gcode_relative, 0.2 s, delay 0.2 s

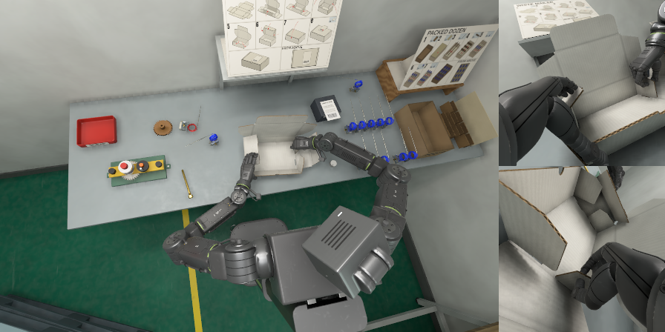R 519 -164 40, 26 -5 -96, 18 98 0, 0, tips 14 29 90, 16 41 90, 6 39 51, -8 36 47, -18 35 43. L 435 63 83, 45 -54 -71, -81 8 -58, 81, tips 13 21 98, 17 -99 97, 4 -100 99, -10 -101 96, -24 -98 78. Base. Camera 142 246 1133, 27 -14 -95, -16 -98 9

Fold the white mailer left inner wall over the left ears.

T1 G91 G1 X0.0 Y0.0 Z0.0 A0.0 B0.0 C0.0 S0.1
T2 G91 G1 X1.4 Y0.4 Z2.1 A2.4 B1.8 C1.4 S80.6
T2 M100 (thumb) -0.1 0.5 -0.9
T2 M100 (index) -0.1 -4.8 -3.6
T2 M100 (middle) 0.0 -4.0 -2.7
T2 M100 (ring) 0.0 -2.9 -1.2
T2 M100 (little) 0.0 -2.4 -2.0
